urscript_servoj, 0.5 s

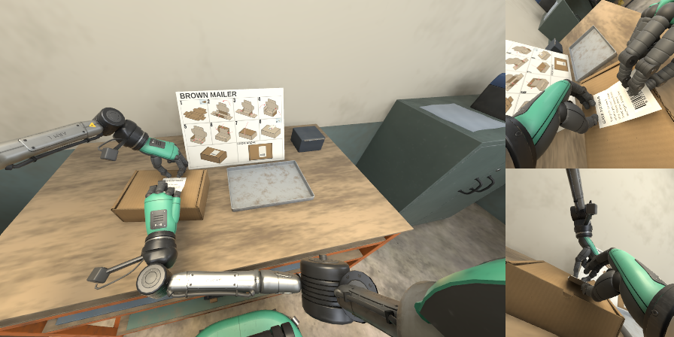R joints 34 -1 -78 90 -68 -77 91, 477 159 109, 84 9 -53, 54 -7 84, 19, tips 14 30 124, 24 64 125, 6 64 125, -10 40 66, -22 39 59. L joints 93 38 -97 67 -56 63 110, 583 147 89, 1 2 -100, -5 100 2, 17, tips 16 -31 123, 23 -62 124, 6 -64 124, -10 -41 62, -22 -39 56. Torso joints 233. Base. Head -12 37. Camera 143 -19 508, 69 -17 -70, -21 -98 3
servoj([0.6008, -0.0159, -1.3555, 1.5730, -1.1796, -1.3458, 1.5856]) # right
rq_move(204) # right
set_thumb([0.014, 0.030, 0.124]) # right
set_index([0.024, 0.064, 0.125]) # right
set_middle([0.006, 0.064, 0.125]) # right
set_ring([-0.010, 0.040, 0.066]) # right
set_little([-0.022, 0.039, 0.059]) # right
servoj([1.6251, 0.6633, -1.6958, 1.1638, -0.9691, 1.0970, 1.9209]) # left
rq_move(211) # left
set_thumb([0.016, -0.031, 0.123]) # left
set_index([0.023, -0.062, 0.124]) # left
set_middle([0.006, -0.064, 0.124]) # left
set_ring([-0.010, -0.041, 0.062]) # left
set_little([-0.022, -0.039, 0.056]) # left
set_torso([0.233])
set_base([0.000, 0.000, 0.0000])
set_head([-0.2158, 0.6405])

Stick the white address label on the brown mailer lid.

servoj([0.6014, -0.0160, -1.3529, 1.5711, -1.1765, -1.3431, 1.5858]) # right
rq_move(205) # right
set_thumb([0.015, 0.030, 0.124]) # right
set_middle([0.006, 0.063, 0.125]) # right
set_ring([-0.010, 0.040, 0.065]) # right
set_little([-0.021, 0.040, 0.059]) # right
servoj([1.6157, 0.6563, -1.6998, 1.1500, -0.9717, 1.0955, 1.9127]) # left
rq_move(194) # left
set_thumb([0.015, -0.029, 0.124]) # left
set_index([0.023, -0.066, 0.125]) # left
set_middle([0.006, -0.066, 0.125]) # left
set_ring([-0.010, -0.040, 0.064]) # left
set_little([-0.021, -0.039, 0.058]) # left
